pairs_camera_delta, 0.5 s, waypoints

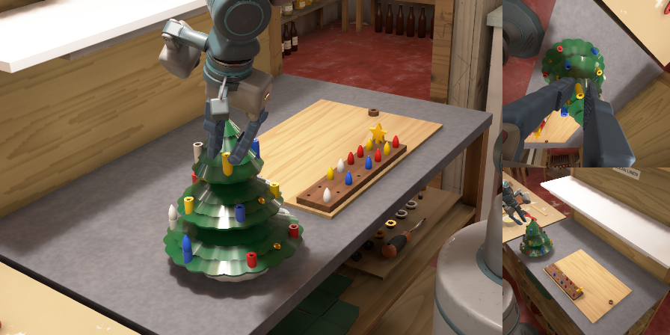R -49 -28 1059, -12 73 68, -91 -36 22, 20. Camera 690, -6 -89 -45

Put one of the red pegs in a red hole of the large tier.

position x=+102 y=-40 z=+80 rotation rx=-1.1 ry=-6.6 rz=-4.6
